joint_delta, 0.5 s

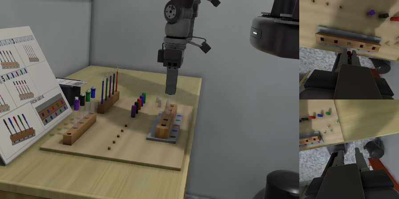R joints 25 20 17 120 0 24 -25, 348 -321 258, 0 0 -100, 0 -100 0, 34. L joints -32 38 33 97 0 13 32, 359 1 126, -1 0 -100, 1 -100 0, 13. Torso joints 837. Base. Camera 256 1071 369, 15 -96 -25, -98 -17 9

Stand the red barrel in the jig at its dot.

L501520506488501486497488 B500500500
